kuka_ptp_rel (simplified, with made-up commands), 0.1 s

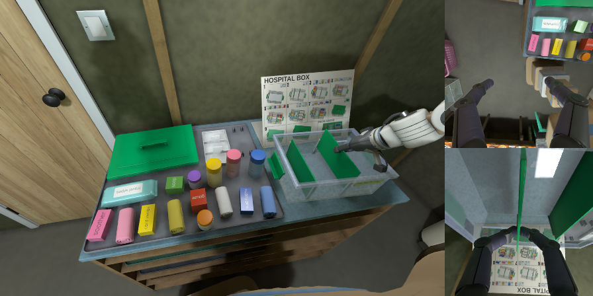R joints 109 94 -117 112 -53 -19 23, 380 -549 138, 51 -10 -85, 19 98 0, 0, tips 0 -8 144, 0 6 144. L joints 154 31 -139 95 -82 49 -137, 368 349 384, 0 0 -100, 0 -100 0, 91, tips 0 54 146, 0 -53 147. Torso joints 529. Base. Head -18 46. Camera 95 -26 599, 66 -21 -72, -31 -95 0

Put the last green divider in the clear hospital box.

R: PTP_REL {A1 -1.31, A2 -0.50, A3 -1.18, A4 -0.52, A5 2.62, A6 -0.35, A7 -0.53}
L: GRIP(91.7)
